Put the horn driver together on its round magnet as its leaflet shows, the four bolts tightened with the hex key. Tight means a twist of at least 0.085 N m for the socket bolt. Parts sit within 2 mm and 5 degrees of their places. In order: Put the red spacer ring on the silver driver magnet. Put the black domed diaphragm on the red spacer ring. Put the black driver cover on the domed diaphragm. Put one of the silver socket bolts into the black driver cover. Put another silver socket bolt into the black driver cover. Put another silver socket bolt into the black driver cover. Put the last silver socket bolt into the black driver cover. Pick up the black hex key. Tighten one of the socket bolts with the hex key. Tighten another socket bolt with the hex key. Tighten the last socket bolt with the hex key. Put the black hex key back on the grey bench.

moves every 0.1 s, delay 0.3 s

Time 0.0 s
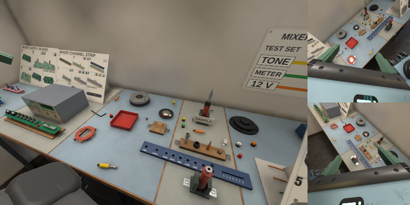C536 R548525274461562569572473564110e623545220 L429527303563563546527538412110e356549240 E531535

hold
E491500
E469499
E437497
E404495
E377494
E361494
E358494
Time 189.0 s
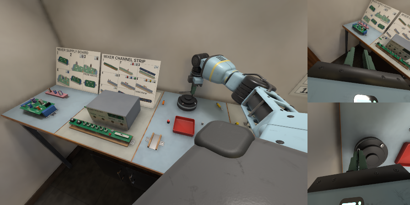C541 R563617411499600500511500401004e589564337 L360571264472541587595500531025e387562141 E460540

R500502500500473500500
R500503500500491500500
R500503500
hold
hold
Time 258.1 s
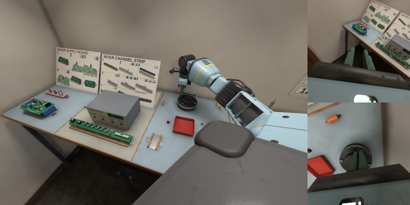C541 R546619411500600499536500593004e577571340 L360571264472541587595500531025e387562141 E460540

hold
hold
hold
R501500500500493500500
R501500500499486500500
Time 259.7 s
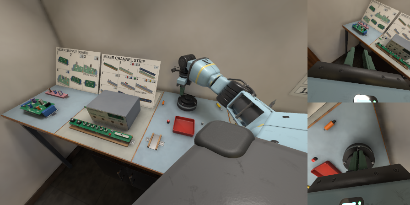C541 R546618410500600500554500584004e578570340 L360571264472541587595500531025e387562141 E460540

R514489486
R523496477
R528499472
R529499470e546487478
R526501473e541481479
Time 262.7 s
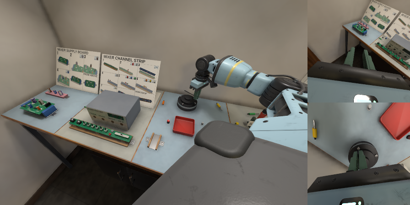C541 R563614392500600500424500435004e606560328 L360571264472541587595500531025e387562141 E460540

R500500500
R500501500500498500500
R500501500500485500500
R499501499499472500500
R499501499499466500500
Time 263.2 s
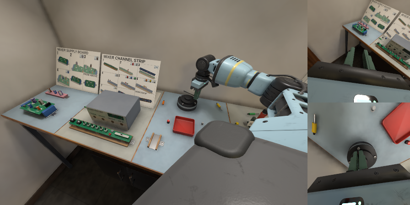C541 R564614392500600500427500431004e607560327 L360571264472541587595500531025e387562141 E460540

R499501499500465500500
R500501499500465500500
R500501499499464500500
R500501499499464500500
R500501499500465500500
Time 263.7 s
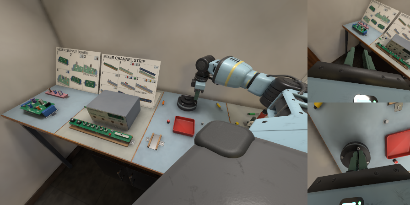C541 R563614392499600500474500403004e607560327 L360571264472541587595500531025e387562141 E460540

R500501499500465500500
R500501499500465500500
R500502500500464500500
R501501500499464500500
R501501499499465500500
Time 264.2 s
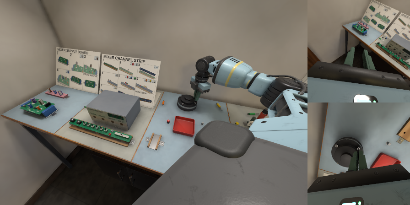C541 R563615391499600500541500409004e607560327 L360571264472541587595500531025e387562141 E460540

R501501499500465500500
R501501499500465500500
R500501500500467500500
R500503500500479500500
R500503500
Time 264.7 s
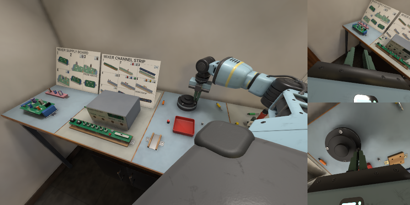C541 R564616391500600500589500454004e607560327 L360571264472541587595500531025e387562141 E460540

R500502500
hold
hold
hold
R500502500
R500505500
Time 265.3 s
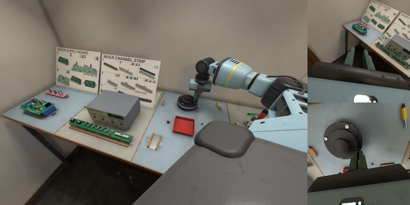C541 R564617391500600500597500478004e607560327 L360571264472541587595500531025e387562141 E460540

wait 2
R500500499
R500498499499499500500
R500498499499496500500
R500499500500493500500
R500502500
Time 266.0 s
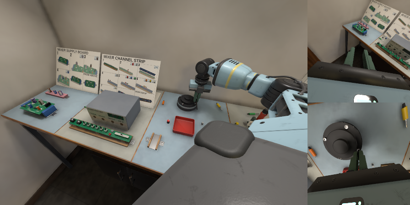C541 R564618391500600500597500477004e607560327 L360571264472541587595500531025e387562141 E460540

R500504500500498500500
hold
hold
R499500499
R499499500499502500500
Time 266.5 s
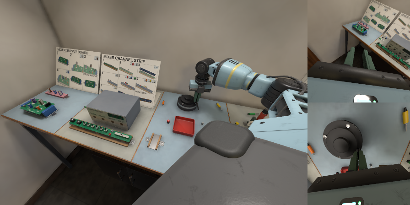C541 R564618391500600500599500485004e607561327 L360571264472541587595500531025e387562141 E460540

R499499500500509500500
R500499500500515500500
R500501500500511500500
R500504500
hold
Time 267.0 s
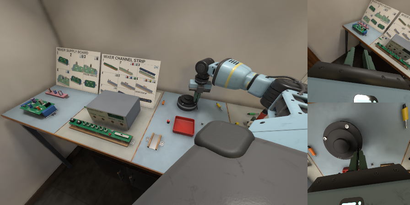C541 R564618391500600499597500476004e607561327 L360571264472541587595500531025e387562141 E460540

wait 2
R500501499
R499499499
R499499499499495500500
R499499500500491500500
R499502500500493500500
